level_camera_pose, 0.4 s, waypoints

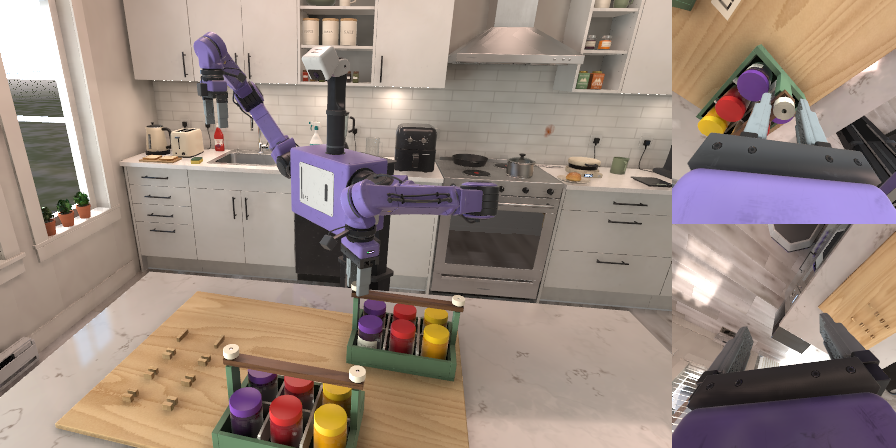R -369 162 1275, 0 100 0, 61 0 -79, 94. L 62 470 818, 0 100 0, -43 0 90, 36. Base. Camera 1564, 1 36 93, 100 -2 0
R408540569500600500561500421094 L515618455500600500457500590036 B500500500

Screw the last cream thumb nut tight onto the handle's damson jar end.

L515617455500600500401500514036
